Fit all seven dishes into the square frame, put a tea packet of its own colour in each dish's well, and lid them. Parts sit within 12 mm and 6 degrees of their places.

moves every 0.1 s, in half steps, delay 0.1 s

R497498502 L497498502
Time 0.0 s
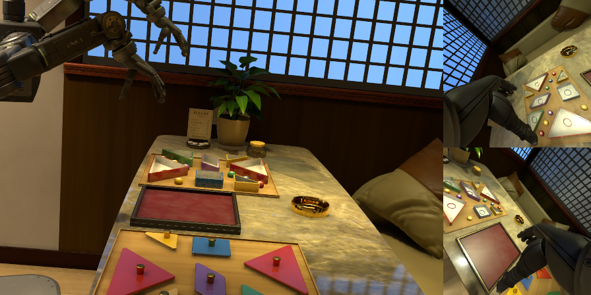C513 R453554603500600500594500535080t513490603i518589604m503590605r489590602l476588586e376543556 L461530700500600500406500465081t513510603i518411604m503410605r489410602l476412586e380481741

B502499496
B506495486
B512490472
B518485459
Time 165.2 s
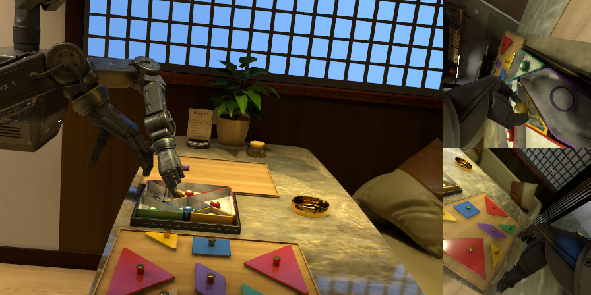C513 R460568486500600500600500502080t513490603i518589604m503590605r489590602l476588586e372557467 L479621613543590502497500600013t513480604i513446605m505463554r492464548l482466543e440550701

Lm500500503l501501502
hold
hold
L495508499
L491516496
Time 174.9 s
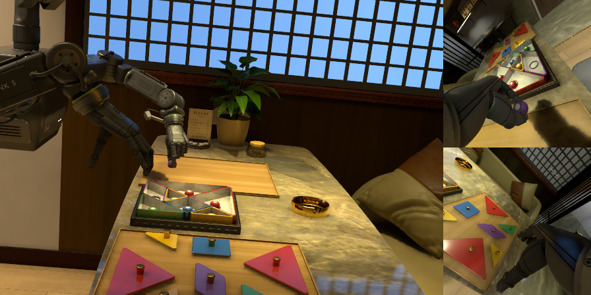C513 R460568486500600500600500502080t513490603i518589604m503590605r489590602l476588586e372556467 L471612655500600500465500594013t513479604i513443605m505463554r492464548l482465543e410548720

L471502363498508501500
L473504367500508500500
L476512379499508498500
L477520397497506499500e582494443
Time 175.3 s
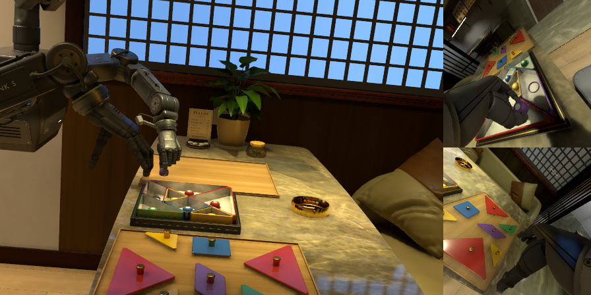C513 R461568486500600500600500502080t513490603i518589604m503590605r489590602l476588586e372557467 L467613633500600501469499595013t513479604i513443605m505463554r492464547l482465543e425545713

L483532426
L488538453
L494536478
L495528491500502500500t501493499i501507499m500499499
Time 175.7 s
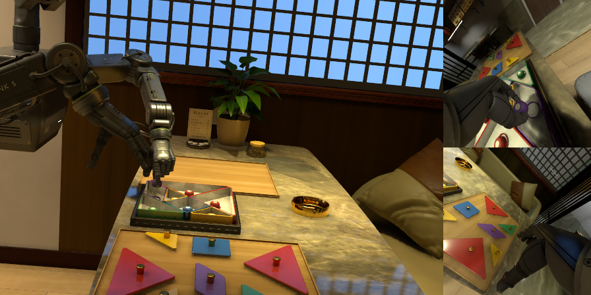C513 R461568486500600500600500502080t513490603i518589604m503590605r489590602l476588586e372557467 L465618620500600500471500596013t513479604i513443605m505463554r492464547l482465543e434546706

Lt500496499i500504499m500500501
Lm500500502r500500502l500501501
Lm500501503r500501502l501501502
Lr500501502
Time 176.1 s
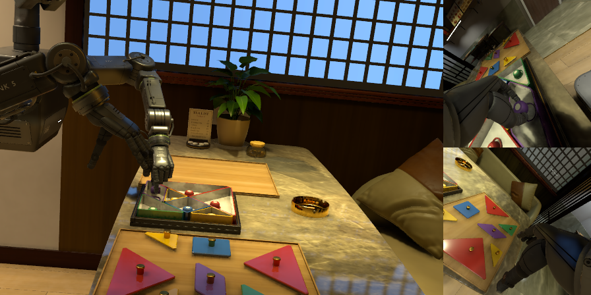C513 R460568486500600500600500502080t513490603i518589604m503590605r489590602l476588586e372557467 L464621620500600500472500596014t513479604i512443605m505463555r492464549l482465544e434547706

hold
L499500503
hold
hold
L497508502
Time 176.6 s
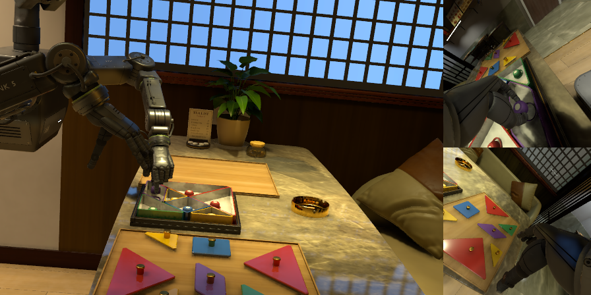C513 R460568486500600500600500502080t513490603i518589604m503590605r489590602l476588586e372557467 L464621620500600500472500596014t513479604i512442605m505463556r492465550l482466545e434547706

L495516503
L495522503
L497524502
L497520502
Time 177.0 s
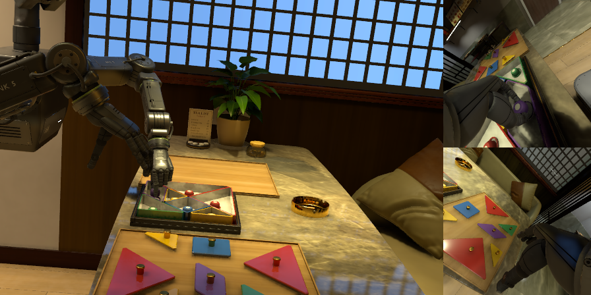C513 R460568486500600500600500502080t513490603i518589604m503590605r489590602l476588586e372557467 L464624620500600500472500596014t513479604i512442605m505463556r492465550l482466545e435549706

L498514501
L498508501
hold
hold
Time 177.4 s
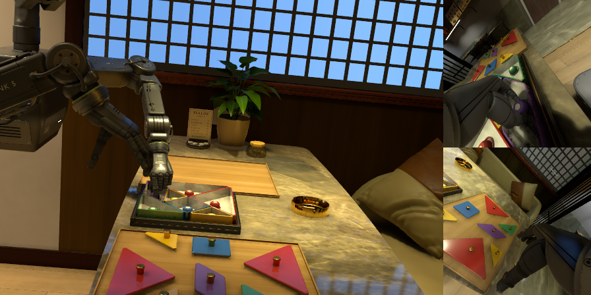C513 R460568486500600500600500502080t513490603i518589604m503590605r489590602l476588586e372557467 L464626620500600500472500596014t513479604i512443605m505463556r492465550l482466545e435550705

hold
hold
hold
L497502502
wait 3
L499500503t500498500i501503500
Lt501500500i500501500
Lt500501500i500499500
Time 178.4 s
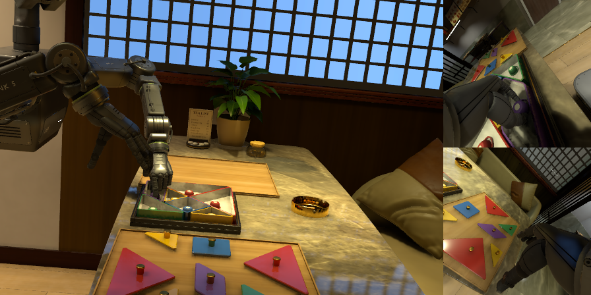C513 R460568486500600500600500502080t513490603i518589604m503590605r489590602l476588586e372557467 L464626620500600500472500596014t513480604i513442605m505463556r492465550l482466545e435550706

L498500501t500502500i500498500
Lt500502500i500497500
Lt500503500i500496500
Lt500505500i500493500m500500502r500500502l500500501
Lm500500504r500501504
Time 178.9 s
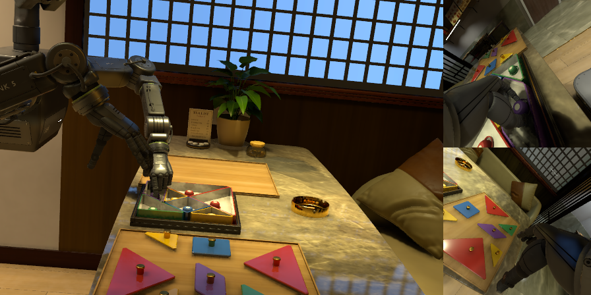C513 R461568486500600500600500502080t513490603i518589604m503590605r489590602l476588586e372557467 L464626620500600500472500596019t513483604i513439605m505463556r492465550l482466545e435550706

Lt500503500i500497500m500500505r500501504l500500501
Ll500500501
L498498501t500501500m500500502r500500502l500500501
L498496501l500500501
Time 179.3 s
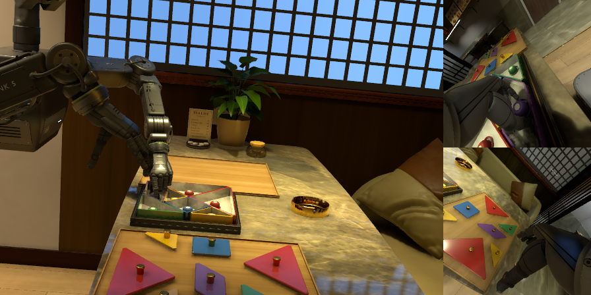C513 R460568486500600500600500502080t513490603i518589604m503590605r489590602l476588586e372557467 L464626620500600500472500596025t512486604i513434605m505463562r492466554l482466547e435550706

L498488501m500500501l500500501
L498478501l500500501
L498462501l500500501
L498444501l500501502
